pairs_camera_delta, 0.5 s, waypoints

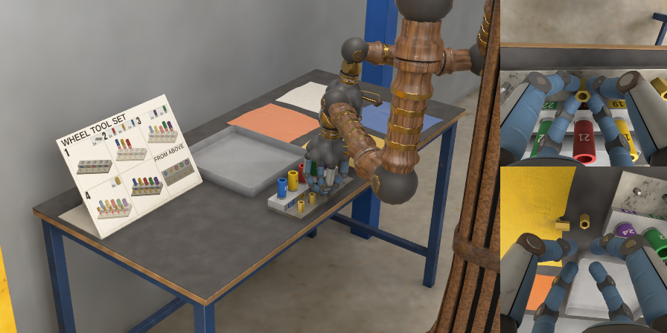R 277 -114 2401, -13 84 53, -94 6 -33, 30, tips 0 -25 179, 25 0 179, 0 25 178, -25 0 179. L 220 63 2265, -8 86 50, 13 51 -85, 15, tips 0 17 178, 19 -1 178, -1 -18 178, -17 0 178. Base. Camera 1166, 0 -88 -47

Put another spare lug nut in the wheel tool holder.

R: position x=+0 y=+0 z=+0 rotation rx=+0.1 ry=+0.0 rz=+0.0 grip=+1 thumb thumb_x=+0 thumb_y=+0 thumb_z=+0 index index_x=+0 index_y=+0 index_z=+0 middle middle_x=+0 middle_y=+0 middle_z=+0 ring ring_x=+0 ring_y=+0 ring_z=+0 | L: position x=+0 y=+0 z=+0 grip=+6 thumb thumb_x=+0 thumb_y=+4 thumb_z=+0 index index_x=+3 index_y=+0 index_z=+0 middle middle_x=+0 middle_y=-3 middle_z=+0 ring ring_x=-3 ring_y=+0 ring_z=+0 | base forward=+0 left=+0 turn_left=+0.0
